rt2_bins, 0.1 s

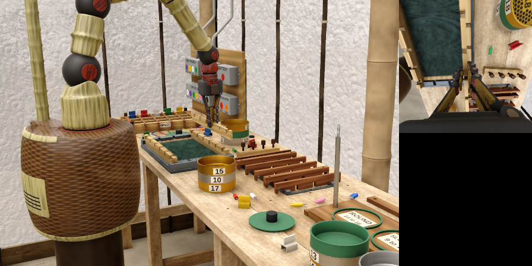R 578 -78 149, 2 -1 -100, 92 -39 2, 9. Base. Camera -834 -1438 605, 68 69 -25, 71 -71 -3

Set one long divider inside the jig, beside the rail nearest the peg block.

0 119 146 122 128 128 128 255 128 128 128
